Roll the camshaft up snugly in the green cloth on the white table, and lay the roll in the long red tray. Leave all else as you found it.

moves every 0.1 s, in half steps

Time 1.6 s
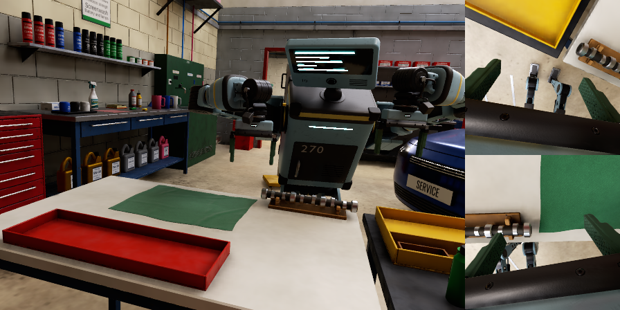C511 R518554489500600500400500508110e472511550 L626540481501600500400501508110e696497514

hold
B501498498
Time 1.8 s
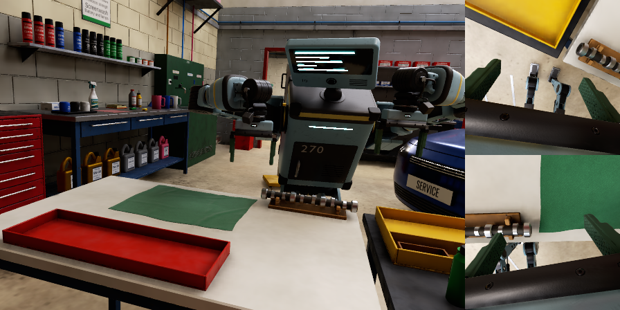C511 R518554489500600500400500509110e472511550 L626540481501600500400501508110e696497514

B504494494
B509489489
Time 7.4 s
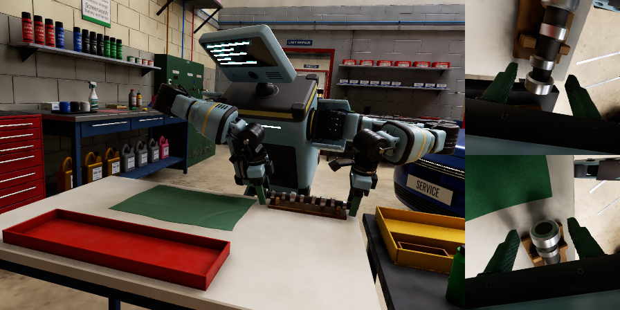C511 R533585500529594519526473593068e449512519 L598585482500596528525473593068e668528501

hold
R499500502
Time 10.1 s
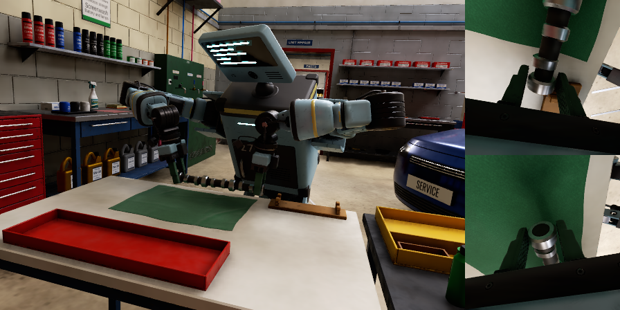C511 R458577507525597498530495595039e402510571 L522577486494600508529494595039e598509459

R391506511493502505500e479518573 L400506504490502501500e392498505
R413522509493502505500e486522551 L423522503492502502500e418508508
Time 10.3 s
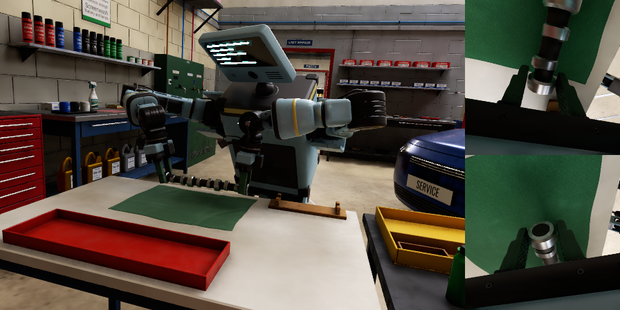C511 R446578508524597495530498595039e399513579 L510578487494600505530498595039e586509460

R451544505e493522521 L459544500e452520504
R480550503e497518501 L489552496e479526500
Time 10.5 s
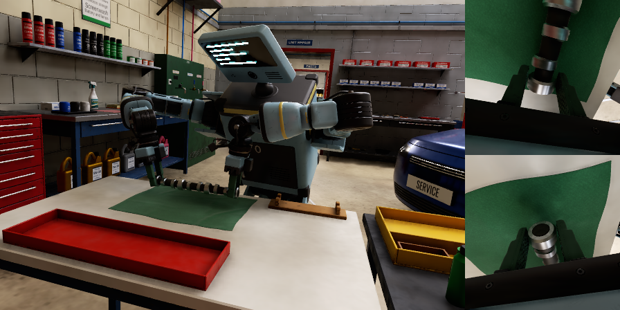C511 R441583509524597493531500595039e398515582 L504583488493600503531499595039e580511460

R493536501e499512493 L502538496e491520495
R495520502e500506496 L504520497e498508499
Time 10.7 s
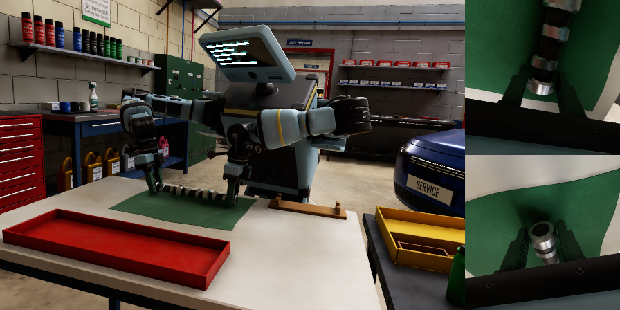C511 R441588509523597493531500595039e398517582 L504588487493600503531499595039e579514460

R495506502e501502494
Re501498498
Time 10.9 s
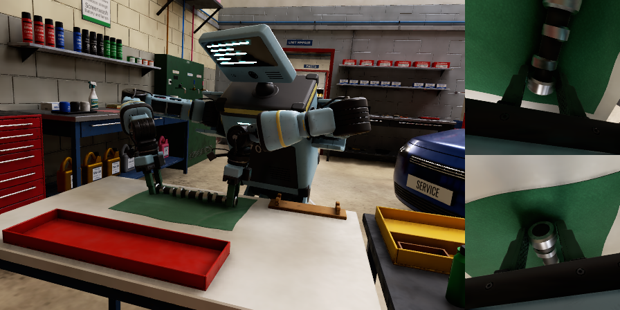C511 R441589509523597492531500595039e398517581 L504589488493600503531500595039e579514460

hold
hold
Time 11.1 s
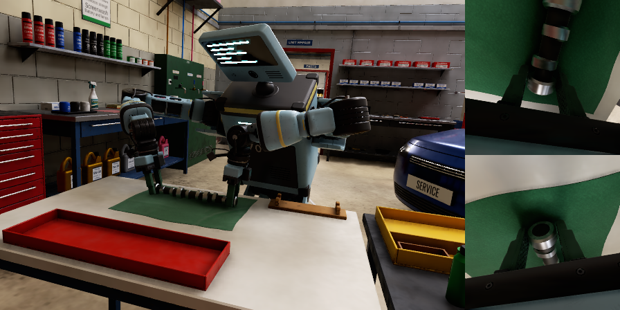C511 R441589509523597493531500595039e398517581 L504589488493600503531500595039e579514460

R496504500501500503510 L505506498498500499510
R496504500501500503509 L505506498498500499509
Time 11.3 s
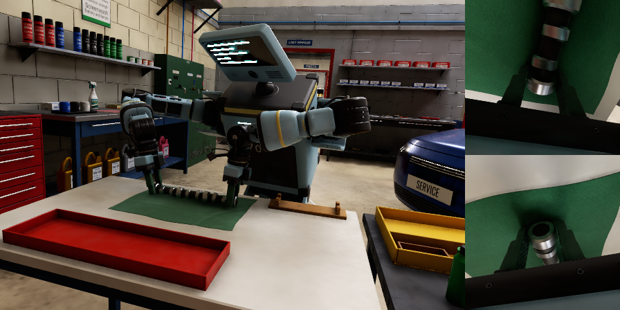C511 R440589509523597492531500595043e398517581 L504589488493600502531500595042e579514460

R497504501 L504504497
hold
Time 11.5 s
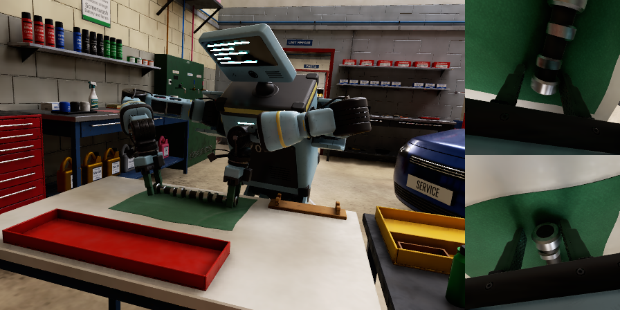C511 R440589509522597493531500595048e398517581 L505589487493600502531500595048e579514460

R500484500 L501484498
R500456500 L500456500
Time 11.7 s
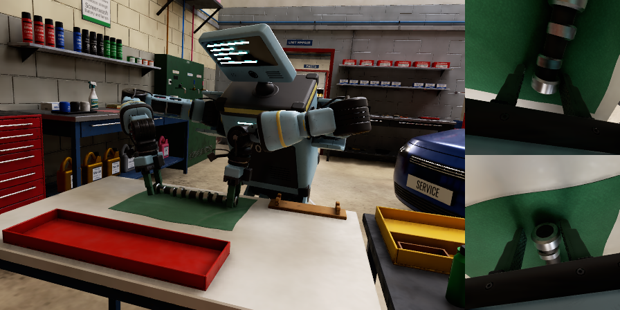C511 R440588509522597493531500595048e398517582 L505588487493600502531500595048e579513460

R508440511503500504500 L501442514
R519446536503500511500 L505450541499500497500
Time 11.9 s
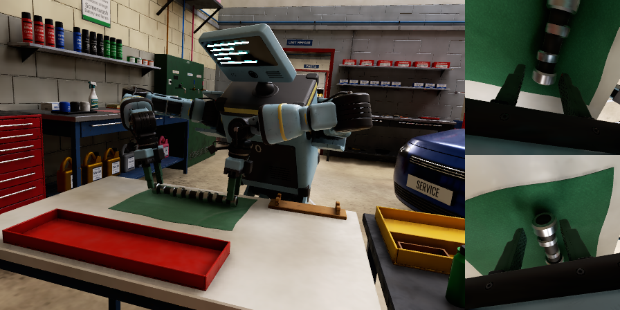C511 R440582510521597493531500595048e398515583 L505582488493600502531500595048e580510460

R530464557506500519500 L508468568499500493500
R540484577508500523500e502476513 L512486586498500492500e453474520
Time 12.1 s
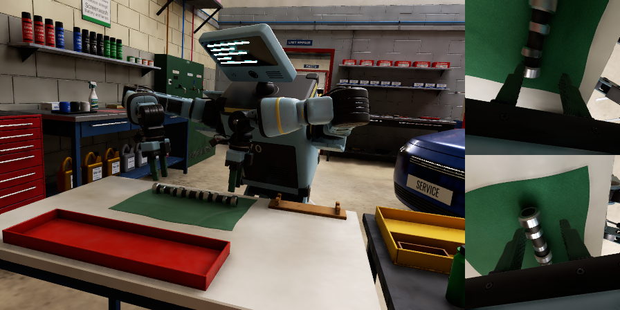C511 R444577516514599495531500595048e398512585 L506578495495600502531500595048e577507461

R540510577508500523500e504482502 L511512584498500492500e446482520
R533536564507500520500 L510538569499500493500e449506513
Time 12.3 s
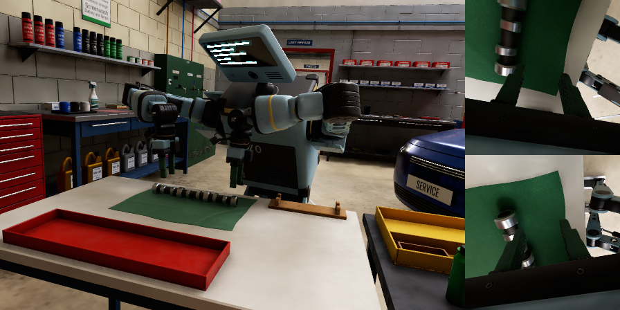C511 R448578524505600498531500595048e399510586 L507579505498600500531500595048e571505463

R522552539505500512500 L504552543500500496500
R509558516 L502558517
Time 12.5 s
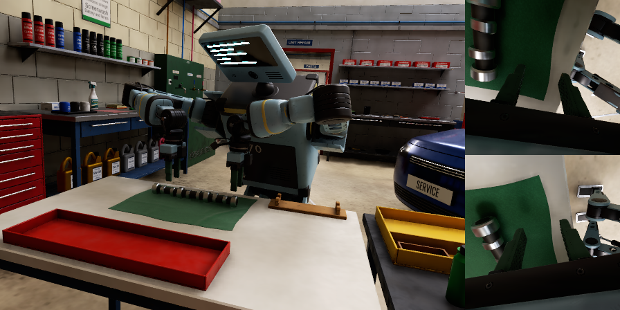C511 R451584529500600500531500595048e399511584 L507584510500600500530500595048e567507464

R502552505 L500550504
R499538502 L500538500
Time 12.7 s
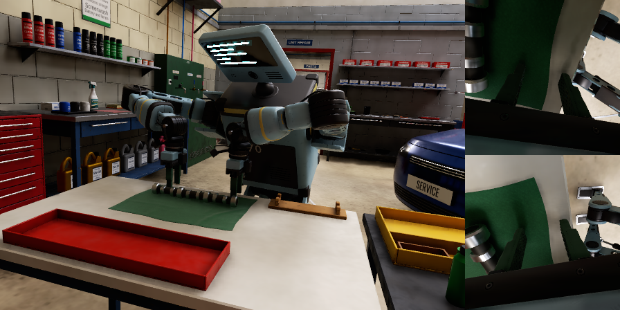C511 R451589530500600500531500595048e399514582 L507590511500600500531500595048e565511464

R500522500 L500522500
hold
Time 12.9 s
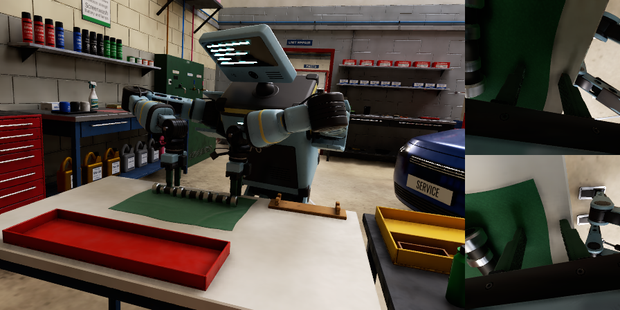C511 R451591529499600499531501595048e399515582 L507591511500600499530501595048e565512464

hold
R494510481504498497460 L494510481503500499460
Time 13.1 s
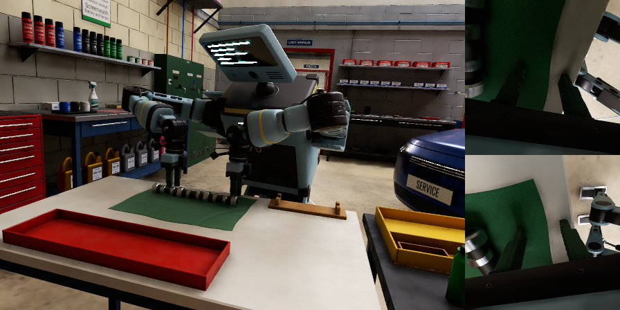C511 R451591529499600498531502595048e399515582 L507591511500600499530501595048e565512464

R489508466504498497460 L491508466503500499460
R490508472503500499460 L493506471503500499460
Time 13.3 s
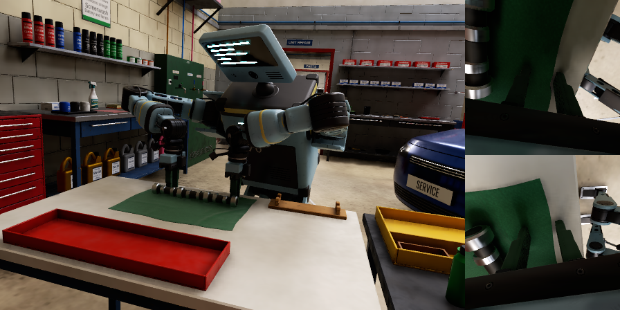C511 R450590526500600499531501595029e399515580 L506591508499600499530501595026e566512464

R497508489503500499490
R500508500503500499493
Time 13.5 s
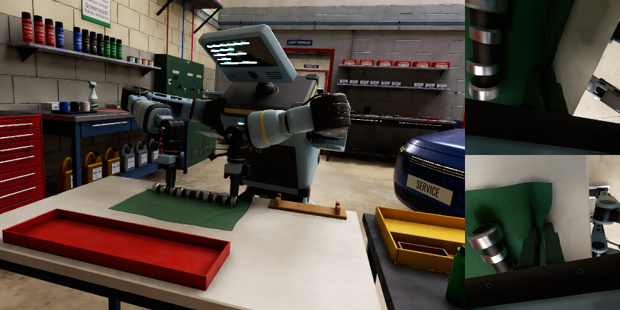C511 R449590524500600499531501595014e399514579 L506591506499600499530501595005e567512463

R499508502503500499493 L502508501
R497508501503500499491
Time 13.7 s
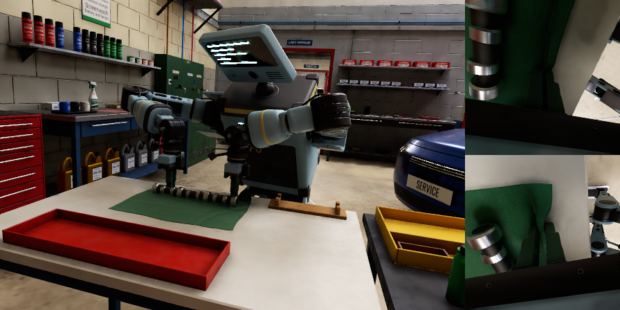C511 R449590524500600499531501595004e399514579 L506591506499600500530501595003e567512463

R499508502503500499495
R499508502
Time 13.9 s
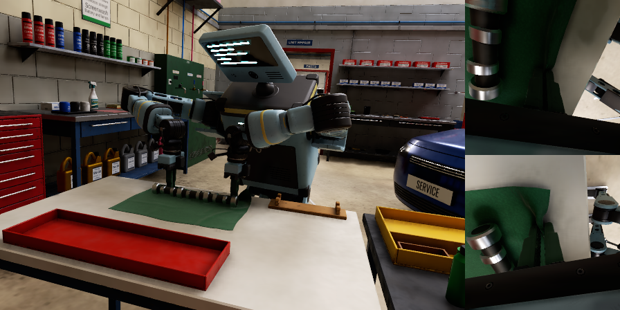C511 R449590525500600499531501595007e399514579 L506591506499600500530500595003e567512463

hold
hold
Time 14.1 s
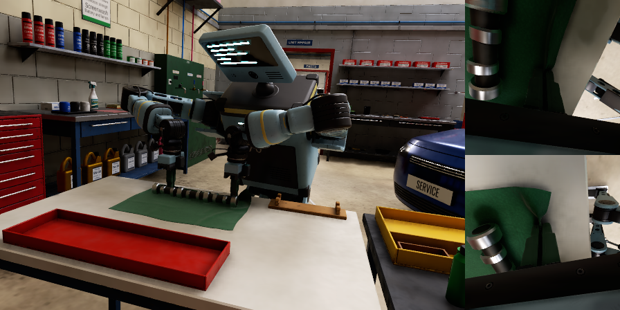C511 R449590524500600499531501595002e399514579 L506591506499600500530500595003e567512463

R497486494e504486497 L499486490e503486499
R493464483e504476497 L494464481e511474501
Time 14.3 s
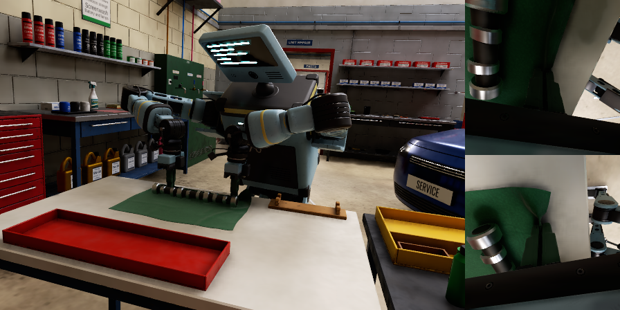C511 R449590524500600500531500595002e399513579 L506590505500600500530500595003e567511463

R490448469e507474492 L490452469e515472501
R487450461e508476486 L488452459
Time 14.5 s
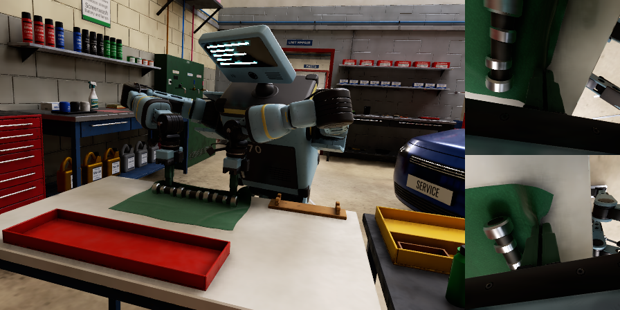C511 R448584521500600500531500595002e400511578 L505585502500600500530500595002e569508463

R485462453 L486462451
R483476447 L483474447
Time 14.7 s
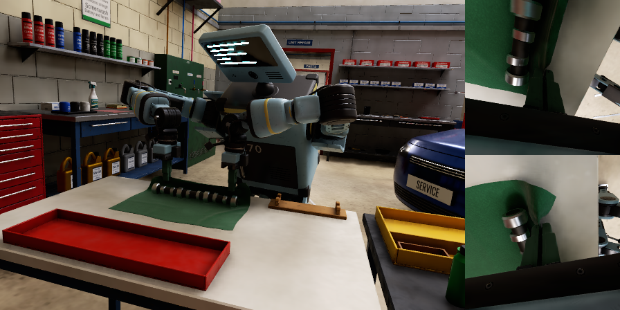C511 R447579516500600500531500595002e401508576 L503580497500600500530500595003e571506463

R481488447 L482488445
R481498447 L482496445
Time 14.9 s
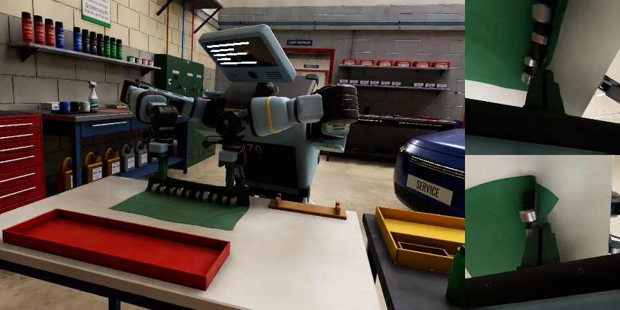C511 R445578510500600501531499595002e402508572 L501579491500600500530500595003e572507463

R483504447 L483504447
R484508450e511500467 L484508450
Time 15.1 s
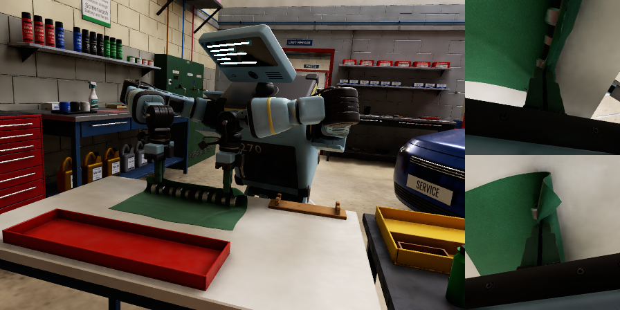C511 R443578505500600501531499595002e403508568 L499579485500600501530499595003e572508462

R485516457e512498470 L486516456
R486522463e510506474 L488522464e495510497
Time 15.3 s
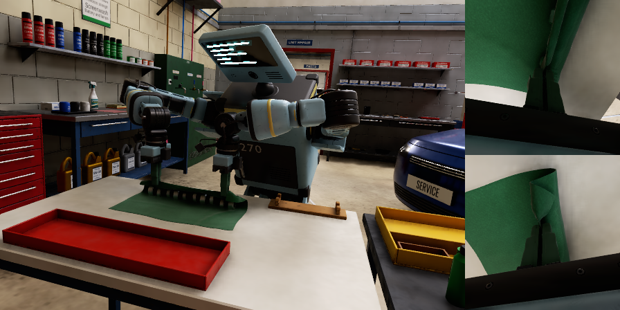C511 R441580500500600501531499595002e404508565 L498581480500600500530499595003e572510462

R490526469 L490526472
R492526477 L492526477
